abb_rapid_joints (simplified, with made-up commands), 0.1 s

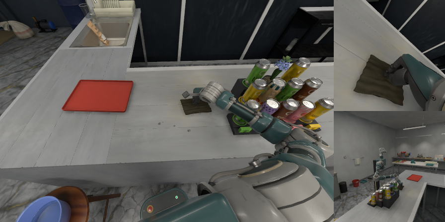R joints 9 60 -20 111 30 -67 51, 504 -341 18, 1 -1 -100, 95 -30 1, 0, tips 15 49 122, 24 46 124, 4 43 123, -10 43 56, -22 42 51. Torso joints 781. Base. Head -20 54. Camera 121 -29 592, 55 -20 -81, -34 -94 0
MoveAbsJ [8.9,59.8,-19.9,111.2,30.1,-67.2,51.1], v10, fine, tool0;
g_MoveTo 0.0;
Set_thumb [14.9,48.8,121.6];
Set_index [24.0,46.4,124.4];
Set_middle [4.4,43.4,122.6];
Set_ring [-10.4,42.9,55.6];
Set_little [-22.3,42.3,50.6];
Set_torso [780.6];
Set_base [0.0,0.0,0.0];
Set_head [-19.9,54.4];

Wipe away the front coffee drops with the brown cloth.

MoveAbsJ [-3.2,66.5,-14.5,118.2,30.1,-63.8,57.2], v500, fine, tool0;
g_MoveTo 0.2;
Set_thumb [17.2,61.1,115.9];
Set_index [20.6,38.2,120.8];
Set_middle [4.8,39.1,119.7];
Set_ring [-10.5,43.0,55.4];
Set_little [-21.7,41.9,51.0];
Set_base [-0.1,0.0,0.0];
